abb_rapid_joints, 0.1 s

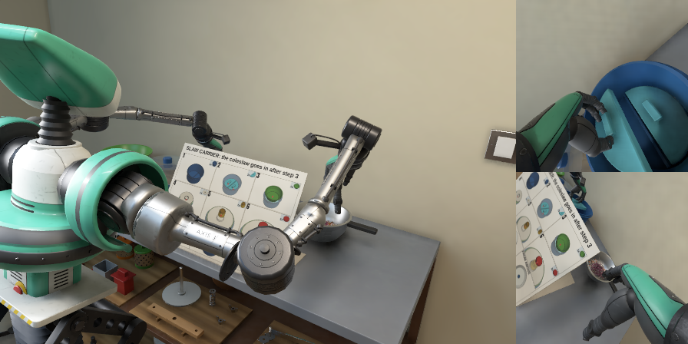R joints 32 77 11 90 97 -93 -31, 453 -480 226, 1 0 -100, 82 58 0, 96, tips 15 -12 123, 21 106 124, 4 106 125, -12 107 122, -28 104 102. L joints 111 16 -110 64 70 -69 57, 685 101 107, -2 21 -98, -99 -11 0, 38, tips 15 -19 124, 24 -76 125, 6 -68 125, -10 -43 56, -22 -42 51. Torso joints 229. Base. Camera -396 -794 617, 79 50 -35, 55 -84 5
T_ROB_R: MoveAbsJ [31.8,77.1,10.8,89.6,97.4,-93.0,-31.3], vmax, fine, tool0;
T_ROB_R: g_MoveTo 96.0;
T_ROB_R: Set_thumb [15.1,-12.0,123.1];
T_ROB_R: Set_index [21.1,105.7,124.2];
T_ROB_R: Set_middle [4.0,106.2,125.3];
T_ROB_R: Set_ring [-12.5,106.7,121.6];
T_ROB_R: Set_little [-28.1,104.4,102.2];
T_ROB_L: MoveAbsJ [111.0,15.7,-109.5,64.4,70.2,-69.2,57.2], vmax, fine, tool0;
T_ROB_L: g_MoveTo 38.1;
T_ROB_L: Set_thumb [15.1,-19.0,124.3];
T_ROB_L: Set_index [24.4,-76.5,125.4];
T_ROB_L: Set_middle [5.9,-67.7,125.1];
T_ROB_L: Set_ring [-9.8,-43.0,55.5];
T_ROB_L: Set_little [-22.0,-42.1,50.7];
Set_torso [229.5];
Set_base [0.0,0.0,0.0];

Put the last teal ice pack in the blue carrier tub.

T_ROB_R: MoveAbsJ [31.2,76.9,11.4,89.7,97.2,-93.0,-31.4], vmax, fine, tool0;
T_ROB_R: Set_thumb [14.9,-11.9,123.1];
T_ROB_R: Set_index [21.1,105.6,124.3];
T_ROB_R: Set_middle [3.9,106.2,125.3];
T_ROB_R: Set_ring [-12.6,106.7,121.6];
T_ROB_R: Set_little [-28.2,104.3,102.2];
T_ROB_L: MoveAbsJ [108.5,15.3,-111.9,64.6,68.5,-66.5,60.3], vmax, fine, tool0;
T_ROB_L: g_MoveTo 23.0;
T_ROB_L: Set_thumb [17.0,-32.2,122.1];
T_ROB_L: Set_index [22.2,-64.4,123.7];
T_ROB_L: Set_middle [6.0,-67.4,124.6];
T_ROB_L: Set_ring [-10.0,-42.4,56.0];
T_ROB_L: Set_little [-21.7,-42.2,50.9];
Set_torso [230.7];
Set_base [-0.1,0.2,0.0];
